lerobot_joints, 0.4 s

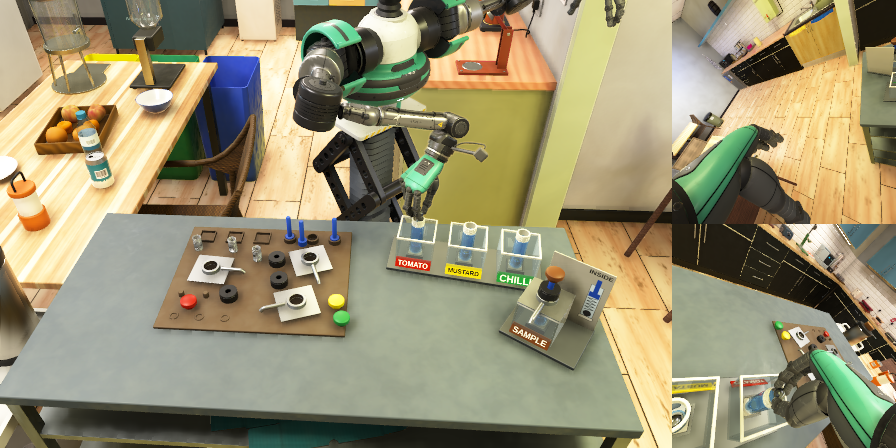R joints 104 49 -113 117 76 -108 155, 402 -249 148, 0 -1 -100, 1 -100 1, 10, tips 16 33 124, 23 59 126, 6 57 125, -10 43 56, -22 42 50. L joints 109 86 -60 108 92 -100 22, 381 399 466, 0 0 -100, -100 0 0, 96, tips 15 12 123, 21 -106 124, 4 -106 125, -13 -107 122, -28 -104 102. Torso joints 337. Base. Camera 1083 -1080 985, -59 49 -64, 65 76 -1
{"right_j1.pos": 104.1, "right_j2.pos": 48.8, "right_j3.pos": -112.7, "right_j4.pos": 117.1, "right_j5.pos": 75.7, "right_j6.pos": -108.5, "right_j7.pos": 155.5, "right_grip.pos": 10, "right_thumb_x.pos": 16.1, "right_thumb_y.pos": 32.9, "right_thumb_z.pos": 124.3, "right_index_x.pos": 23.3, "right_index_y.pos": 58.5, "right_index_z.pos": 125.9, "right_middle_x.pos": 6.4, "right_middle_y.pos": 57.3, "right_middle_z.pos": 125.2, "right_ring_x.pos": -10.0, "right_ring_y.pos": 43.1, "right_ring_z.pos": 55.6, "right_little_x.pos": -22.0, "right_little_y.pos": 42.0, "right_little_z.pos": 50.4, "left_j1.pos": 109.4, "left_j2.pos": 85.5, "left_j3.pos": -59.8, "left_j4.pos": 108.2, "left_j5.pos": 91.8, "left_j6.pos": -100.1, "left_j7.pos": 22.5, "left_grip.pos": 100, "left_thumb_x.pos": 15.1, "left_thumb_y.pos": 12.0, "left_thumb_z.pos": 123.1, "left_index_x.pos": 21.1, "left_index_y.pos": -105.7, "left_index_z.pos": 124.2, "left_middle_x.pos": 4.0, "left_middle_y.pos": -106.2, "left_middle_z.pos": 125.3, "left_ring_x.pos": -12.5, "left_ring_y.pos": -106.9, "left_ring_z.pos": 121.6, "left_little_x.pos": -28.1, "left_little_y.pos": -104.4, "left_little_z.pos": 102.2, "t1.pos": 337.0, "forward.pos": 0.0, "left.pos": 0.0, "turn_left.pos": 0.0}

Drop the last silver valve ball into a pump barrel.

{"right_j1.pos": 103.9, "right_j2.pos": 48.8, "right_j3.pos": -112.8, "right_j4.pos": 117.0, "right_j5.pos": 75.5, "right_j6.pos": -108.3, "right_j7.pos": 155.5, "right_grip.pos": 0, "right_thumb_x.pos": 17.2, "right_thumb_y.pos": 46.9, "right_thumb_z.pos": 120.1, "right_index_x.pos": 21.7, "right_index_y.pos": 50.1, "right_index_z.pos": 122.9, "right_middle_x.pos": 5.7, "right_middle_y.pos": 51.1, "right_middle_z.pos": 122.7, "right_ring_x.pos": -10.1, "right_ring_y.pos": 43.4, "right_ring_z.pos": 55.5, "right_little_x.pos": -21.3, "right_little_y.pos": 41.2, "right_little_z.pos": 50.9, "left_j1.pos": 109.2, "left_j2.pos": 85.7, "left_j3.pos": -59.9, "left_j4.pos": 108.4, "left_j5.pos": 91.8, "left_j6.pos": -99.9, "left_j7.pos": 22.5, "left_grip.pos": 100, "left_thumb_x.pos": 15.1, "left_thumb_y.pos": 12.0, "left_thumb_z.pos": 123.1, "left_index_x.pos": 21.1, "left_index_y.pos": -105.7, "left_index_z.pos": 124.2, "left_middle_x.pos": 4.0, "left_middle_y.pos": -106.2, "left_middle_z.pos": 125.3, "left_ring_x.pos": -12.5, "left_ring_y.pos": -106.9, "left_ring_z.pos": 121.6, "left_little_x.pos": -28.1, "left_little_y.pos": -104.4, "left_little_z.pos": 102.2, "t1.pos": 337.1, "forward.pos": 0.1, "left.pos": 0.1, "turn_left.pos": 0.0}
